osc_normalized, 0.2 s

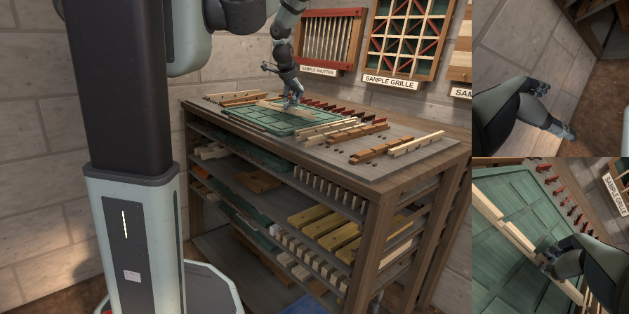R 435 -316 888, -16 13 -98, 73 -65 -20, 5, tips 12 30 104, 20 48 106, 5 48 105, -8 36 47. L 156 258 491, 7 3 -100, -90 -42 -7, 81, tips 13 10 103, 18 -89 104, 3 -89 105, -11 -90 102. Base. Camera -657 -379 1150, 89 21 -40, 24 -97 3

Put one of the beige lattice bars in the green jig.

[0.006, 0.002, -0.030, 0.000, 0.001, -0.007, 1.00, 0.000, 0.000, 0.000, 0.000, 0.000, 0.000, 0.000, 0.000, 0.000, 0.000, 0.000, 0.000, 0.000, 0.000, 0.000, 0.000, 0.000, 0.000, -1.00, 0.000, 0.000, 0.000, 0.000, 0.000, 0.000, 0.000, 0.000, 0.000, 0.000, 0.000, 0.000, 0.000, 0.000, 0.000]
